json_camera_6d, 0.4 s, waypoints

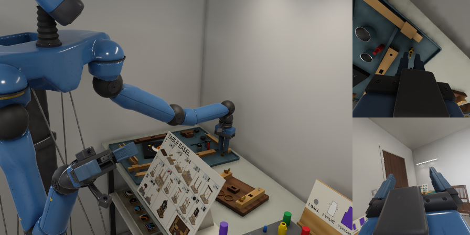R -132 86 779, 64 -32 -70, -64 29 -72, 94. L 243 157 1904, -4 92 40, 80 27 -54, 19. Base. Camera 943, 3 -92 -40
{"right": {"position": [-0.132, 0.086, 0.779], "rotation": [-0.427, -0.904, 0.019, -0.636, 0.285, -0.717], "gripper": 0.094}, "left": {"position": [0.243, 0.157, 1.904], "rotation": [0.602, -0.297, 0.741, 0.797, 0.270, -0.540], "gripper": 0.019}, "base": [0.000, 0.000, 0.000]}

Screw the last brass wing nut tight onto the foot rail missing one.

{"right": {"position": [-0.132, 0.086, 0.779], "rotation": [-0.427, -0.904, 0.019, -0.636, 0.286, -0.717], "gripper": 0.094}, "left": {"position": [0.243, 0.177, 1.915], "rotation": [0.602, -0.300, 0.740, 0.798, 0.259, -0.544], "gripper": 0.019}, "base": [0.000, 0.000, 0.000]}
